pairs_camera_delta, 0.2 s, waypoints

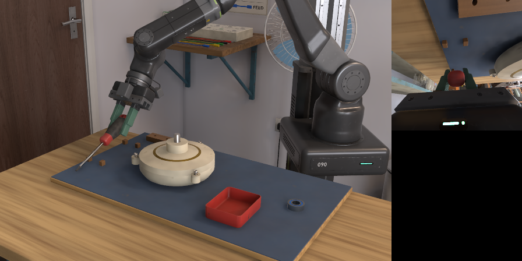R -199 -3 1274, -35 92 -19, 83 21 -52, 32. Camera 529, 1 -93 -36

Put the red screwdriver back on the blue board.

position x=+5 y=+22 z=+16 rotation rx=+0.4 ry=-0.1 rz=-0.3 grip=-4
